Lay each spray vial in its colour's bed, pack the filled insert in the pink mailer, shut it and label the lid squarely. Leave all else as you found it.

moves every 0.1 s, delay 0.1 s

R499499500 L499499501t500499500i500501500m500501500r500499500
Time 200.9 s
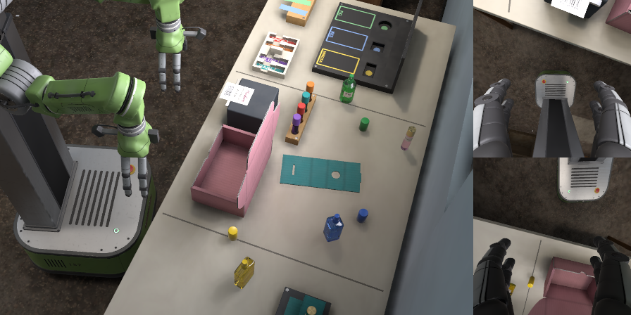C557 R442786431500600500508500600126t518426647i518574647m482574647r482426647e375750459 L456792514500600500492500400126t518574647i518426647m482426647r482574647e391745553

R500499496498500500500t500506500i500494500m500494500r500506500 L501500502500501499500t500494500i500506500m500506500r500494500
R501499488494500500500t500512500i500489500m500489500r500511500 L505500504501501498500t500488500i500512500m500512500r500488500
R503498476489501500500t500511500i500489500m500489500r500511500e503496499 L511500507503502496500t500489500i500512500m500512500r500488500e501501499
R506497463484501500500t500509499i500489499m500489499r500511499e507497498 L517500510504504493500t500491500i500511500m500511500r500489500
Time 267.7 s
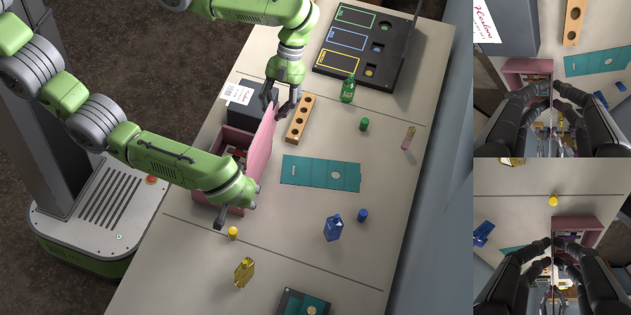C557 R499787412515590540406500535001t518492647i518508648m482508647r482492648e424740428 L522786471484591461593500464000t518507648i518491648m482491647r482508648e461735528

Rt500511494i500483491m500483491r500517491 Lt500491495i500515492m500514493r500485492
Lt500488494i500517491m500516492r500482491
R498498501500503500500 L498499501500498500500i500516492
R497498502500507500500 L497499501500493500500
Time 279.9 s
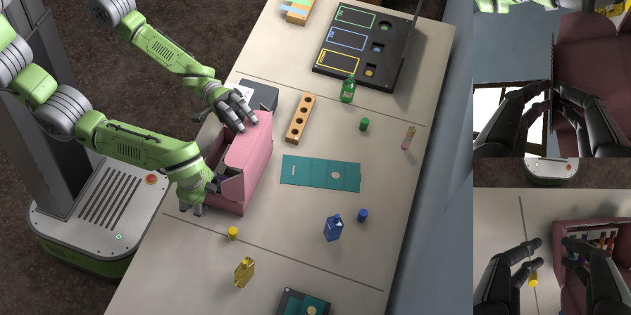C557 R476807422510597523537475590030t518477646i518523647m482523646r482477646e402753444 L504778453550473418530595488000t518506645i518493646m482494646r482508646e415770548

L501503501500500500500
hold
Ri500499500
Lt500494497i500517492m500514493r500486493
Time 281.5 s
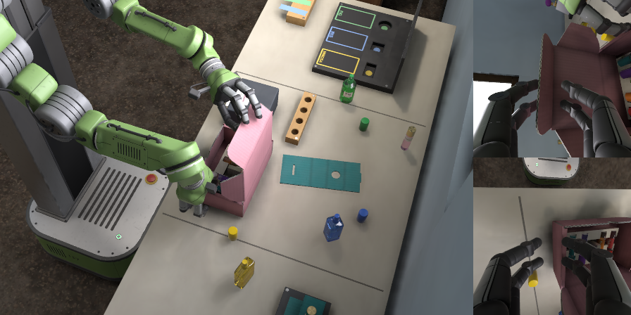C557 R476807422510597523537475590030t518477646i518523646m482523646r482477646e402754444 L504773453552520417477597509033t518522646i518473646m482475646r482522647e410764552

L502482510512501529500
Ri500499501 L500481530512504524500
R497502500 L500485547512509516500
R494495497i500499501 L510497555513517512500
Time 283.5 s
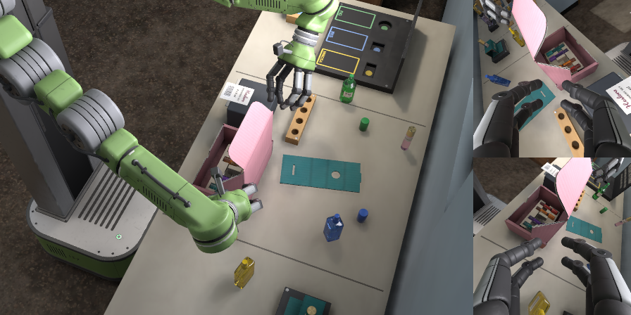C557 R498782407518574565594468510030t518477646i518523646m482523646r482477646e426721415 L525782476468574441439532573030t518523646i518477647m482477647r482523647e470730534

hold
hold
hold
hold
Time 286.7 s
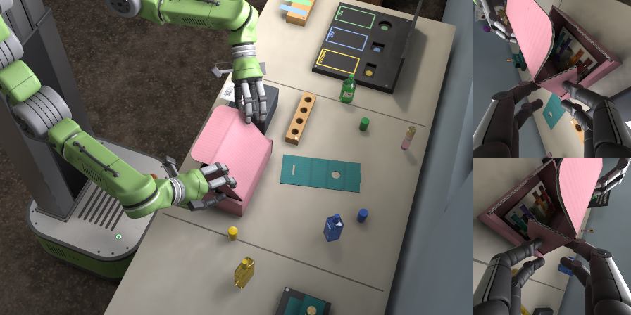C557 R488796423567559545554420526029t518478646i518523647m482521646r482479646e390755445 L506793471514560421479580557030t518523646i518477647m482477647r482523647e426757546

R501516500493500484500 L493511502494499486500
R501511500495501489500 L496507501496500491500
R501506500497501494500 L498503501498500495500
hold
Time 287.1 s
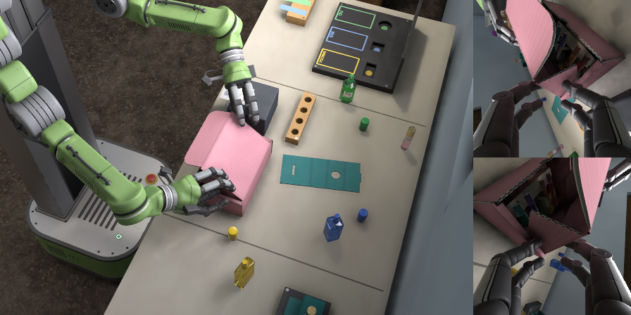C557 R489801423577549541537413533030t518478646i518524647m482522646r482479646e385759449 L504797472524551417493586551029t519523646i518477647m482477647r482523647e417761549

L500500500
Rr500499500
L499499501t500500501
R499502500 L494494506499500499500
R499504499 L487488511499500498500
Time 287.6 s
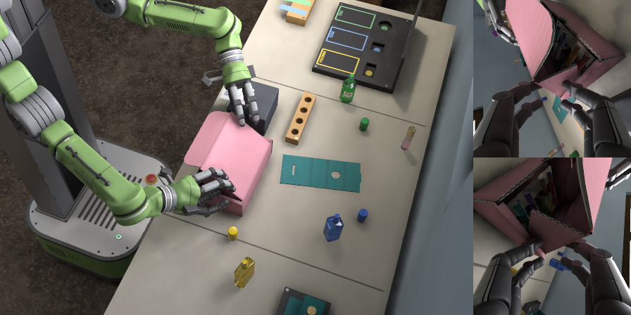C557 R489801423578548540537413533030t518478646i518524647m482522646r482479647e384760449 L504797472525550417494586550030t519523647i518477647m482477647r482523647e416761549

R498505499 L476477515499500498500t499500500
R498505500 L466467514500499500500
R498505500 L460464506502495504500t500500499
L459467495505488509500
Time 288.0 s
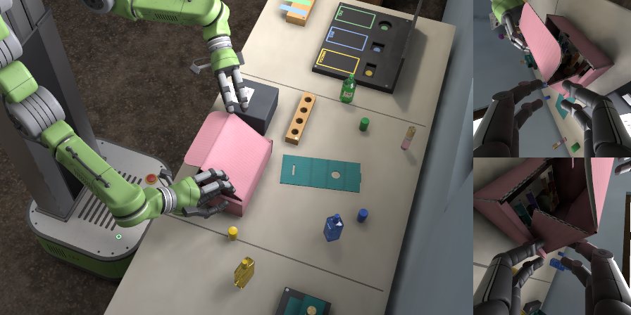C557 R489802422578548540536413533029t518481645i518527648m482522646r482479647e384760449 L495788477527549417495587550030t518523647i518477647m482477647r482523647e405759553

L467482483507479511500
L476496475509472512500
L482504470509470511500
L485505470508469510500
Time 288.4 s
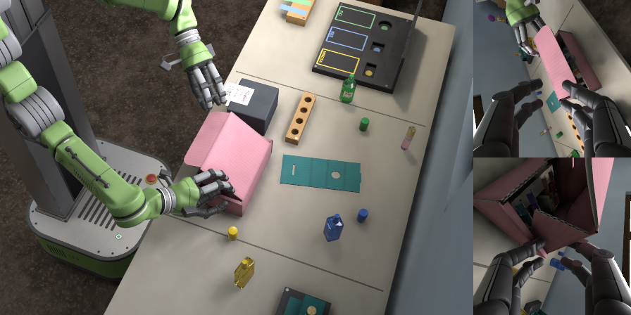C557 R489802422578547540536413532029t518482645i518527648m482522646r482479647e385760449 L482781472539562432469579554030t519523646i518477647m482477647r482523647e397754561

L486506470508468510500
L486505470508468510500
L487504474508472509500
L490503481506480507500
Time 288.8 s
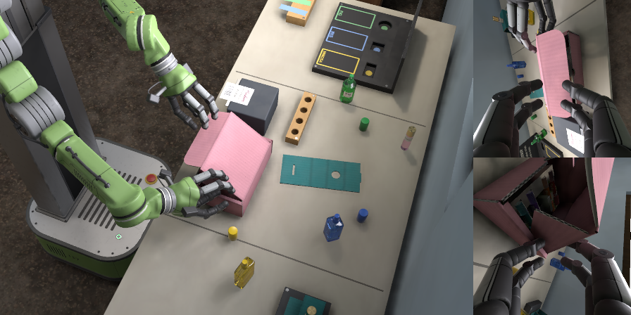C557 R489802422578548540536413533029t518482645i518527648m482522646r482479647e384760449 L476784461554575461437566541030t519523646i518477647m482477647r482523647e410752552

L494502490503488505500
hold
L499500501
hold
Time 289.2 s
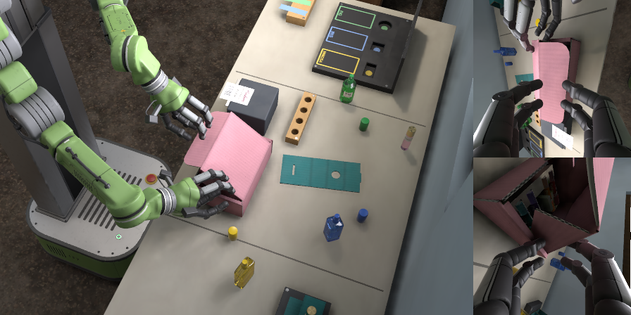C557 R489803422578547540536413532029t518483645i518528648m482522646r482479647e384760449 L473785455555581477425559531030t519523646i518477647m482477647r482523647e414750541

L500499501500500500500
L500500500
hold
L502502499
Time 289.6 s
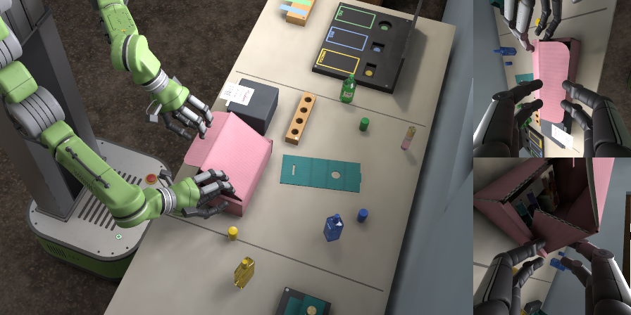C557 R489802422578547540536413532029t518483645i518528648m482522646r482479647e384760449 L473785456554581477425559531030t519523646i518477647m482477647r482523647e414750541

L507506498501500501500
L512510497
L514512495501501501500
L515512494500501501500
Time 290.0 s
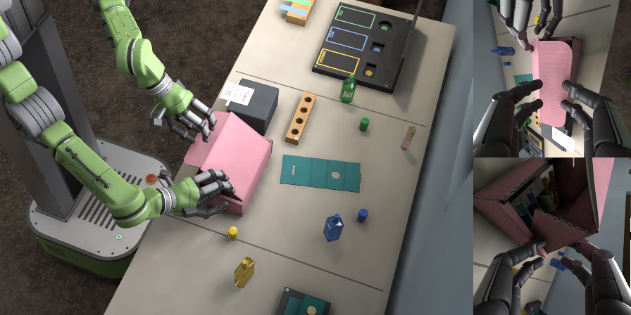C557 R489802422578547540536413532029t518483645i518527648m482522646r482479647e384760449 L476787455554581478425558531029t519523646i518477647m482477647r482523647e415750539

L515512494
L514511495
L513511495
L510507497
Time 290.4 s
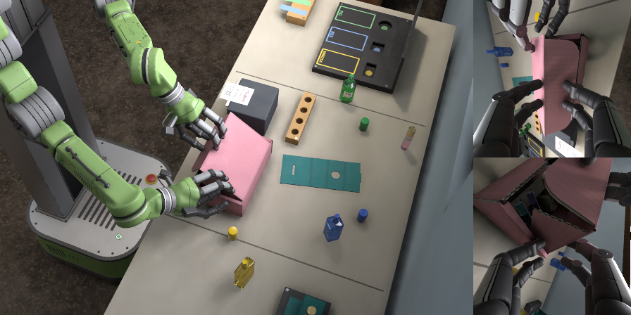C557 R489803422578548540536413533028t518483645i518526648m482522646r482479647e384760449 L482792452552582478424557532030t519523646i518477647m482477647r482525647e417751535

Lr500497500
L501501500
hold
Lr500497499
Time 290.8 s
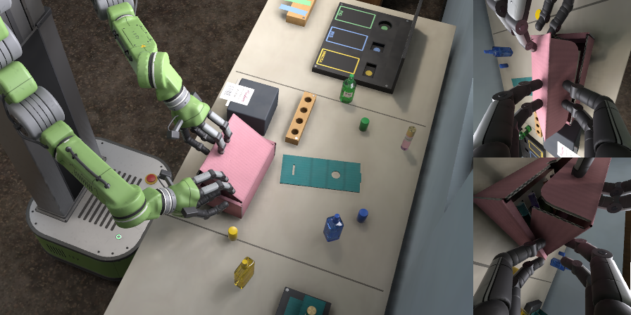C557 R489803422578548540536413533026t518483645i518525648m482522646r482479647e384760449 L484794451552582478424557532030t519523646i518477647m482477647r482524647e418751534

R499502501500500500500
R499503501 L500503500499501497500t500499501
R499504501 L500507501497503493500r500496499
R499505501 L498512502495503490500
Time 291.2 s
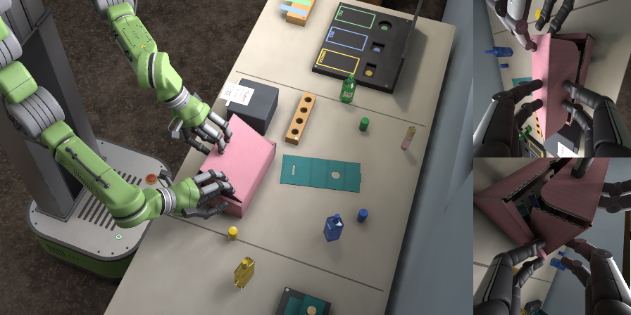C557 R489803422578547540536413532026t518483645i518525648m482522646r482479647e384760449 L484794451553581477425558532030t519523646i518477647m482477647r482524647e418751535

L496517503494502487500
Ri500498499 L496517503494501486500
Rt501492503i500501500m500501501r500498500 L496516503494501487500t500502501
Rt501490503 L497511502495501491500t500502500
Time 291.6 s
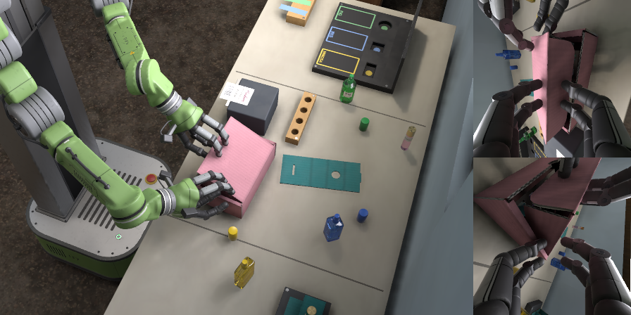C557 R489803422578547540536413532020t518485644i518521647m482522646r482479647e385760449 L483799452565570470437571530028t519521647i518477647m482477647r482522646e414756542

Rt501488503m500501500r500499500 Lr500499500
Rt501487504 L500502500
Rt500485504 L500501500500500499500i500501499r500500501
R499504502t500484504
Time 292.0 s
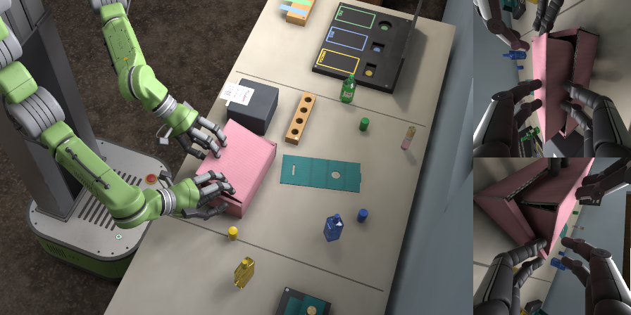C557 R489803422578547540536413532022t519484644i518522647m482523647r482477647e385760449 L483802452570563466443577527031t519523647i518476647m482476647r482521646e412757545

Rt500483504 Li500502499m500502499r500501501
Rt500482504 L501501500500500501500
Rt500481505 L500500501502500505500
R499504502t500480505 L499499502505500511500
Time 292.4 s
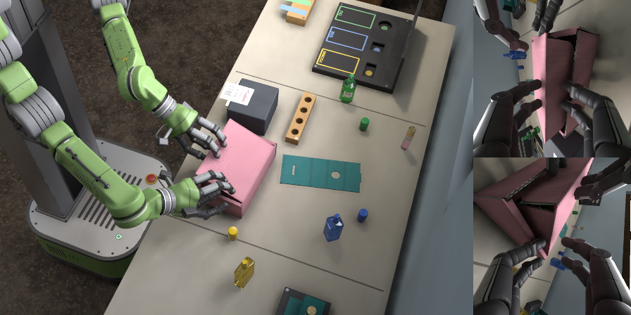C557 R489803422579547540536413532024t518483645i518522647m482523646r482477647e385760449 L483802452570563467443577527031t519523647i518476647m482476647r482522647e412757545

R498498500499501500500t501479504 L498498502510501520500t500499500m500503500
R497490497499503500500t501479504 L497499503514501528500i500503500
R493478490500504501500t501481503 L496502502514501530500
R489468482500504500500 L495505502513501527500i500504500m500504499
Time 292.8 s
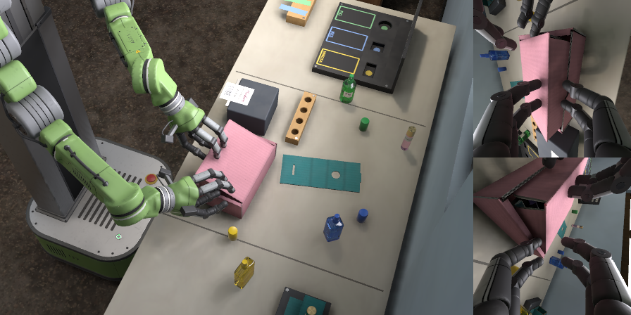C557 R488800421579547538537413532033t519473648i518522647m482523646r482477647e383760450 L481802453551583476426556536031t519523647i518475647m482475647r482523647e417753538

R486464473t499501500 L495508502509501519500i500504499m500504499
R483468469499501500500t499513498 L496510502506500511500m500504499
R486476474t499515497 L497512502503500505500
R490484482500500500500 L498510502
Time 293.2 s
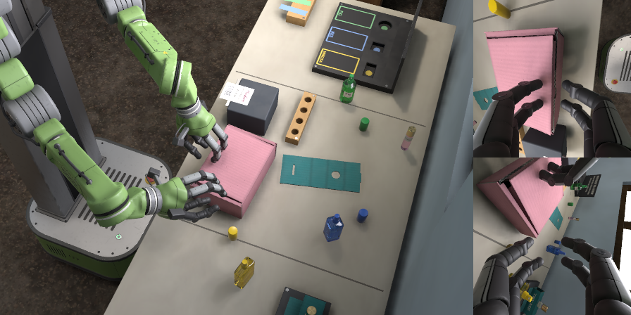C557 R483788411580548535539413530040t519466649i518522647m482523646r482477647e383757448 L479805454525596488414528543029t519523647i518477647m482478646r482523647e424748528

R495491492t500505499 L498507502500500501500
R498497498 Lm500501500
hold
Li500501500m500499500
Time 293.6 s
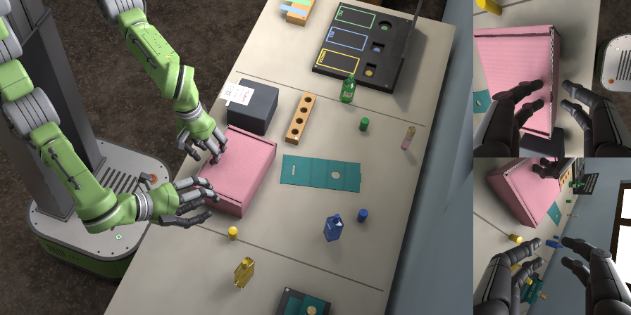C557 R480783406580548535539413530030t518477647i518522647m482523646r482477647e384756446 L479808454523597489414526543028t519523647i518478646m482479646r482523647e424748527

R500499501500501500500t500503500i500497500m500498500r500502500 Lt500497500i500503500m500502500r500497500
R500499501503505501500t500508500i500492500m500493500r500508500 L500495501t500497500m500503500r500496499
R500500501506511503500t500512500i500489500m500489500r500512500 L500487501t500492497i500510497m500510497r500488496
R499501502511519506500t500504499i500495498m500496499r500505499 L500475500t500487496i500518494m500518494r500481493
R499500502515526508500t500511495i500484493m500484494r500516494 L499469500t500500501i500499501m500499501r500501501
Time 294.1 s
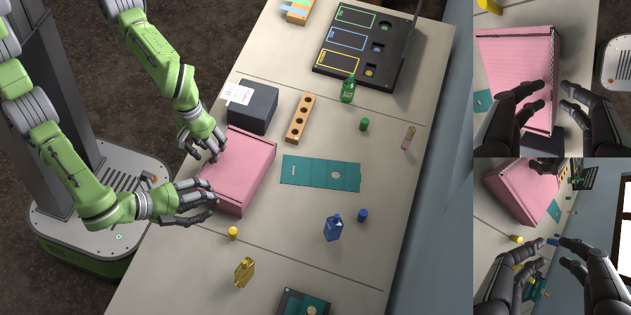C557 R481784405582548531542413524016t518484647i518517647m482518646r482483647e382756447 L479806454523597489414525543021t519519646i518482646m482482646r482518646e425747527

R500500501518531510500t500502500i500497500m500497500r500503500 L499472501t500504502i500494503
R500500501520533510500t500505499i500494499m500494499r500506498 L500480501
R501500501520534510500t500509496i500487494m500488494r500513494 L500489501
R501500500520534510500t500498501i500503501m500503501r500498501 Lt500501500
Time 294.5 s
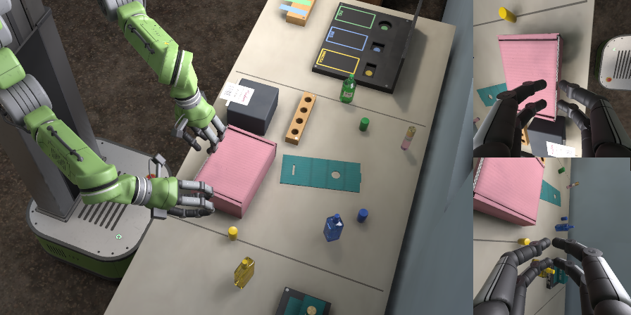C557 R481784405583554509555419481002t518490645i518508645m482510645r482491645e377756456 L479795454523597489414526543019t519518646i518482646m482483646r482517646e425744527

R501500500520534511500t500503499i500495498m500495498r500505498 L500499500
R501501500520535511500t500496502i500506503m500505503r500495503
R501501499520535511500t500499500i500501501m500501501r500499501
R501500499520535510500t500504498i500494498m500494498r500506498
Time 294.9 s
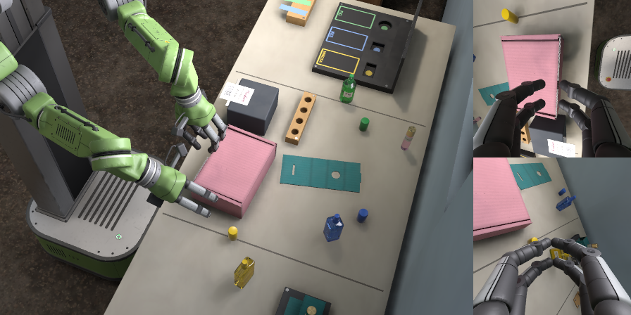C557 R481785404573567488545439435000t518492645i518506644m482508644r482494644e375752458 L479794454523597489414526543021t519519646i518481647m482481647r482519647e425744526

R501500499520535510500t500499501i500503501m500502501r500497501
R502500499520534511500i500504502r500496502
R502500498521534511500
R502500498521534511500
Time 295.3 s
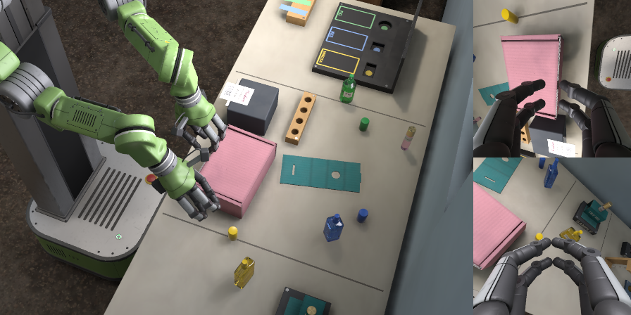C557 R481786403553582478512467406002t518490646i518508645m482509645r482491645e382747454 L479794454523597489414526543021t519519646i518481647m482481647r482519647e425744526

R502501498520533510500
R501500498518531509500
R500500498514524508500
R500500499510517505500
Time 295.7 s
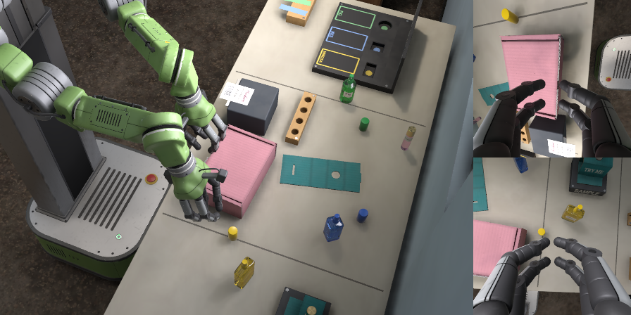C557 R482787402531594484470493405005t518490646i518511647m482511646r482489647e395739448 L479794454523597489414526543021t519519646i518481647m482481647r482519647e425744526

R500499500505509502500
hold
hold
hold
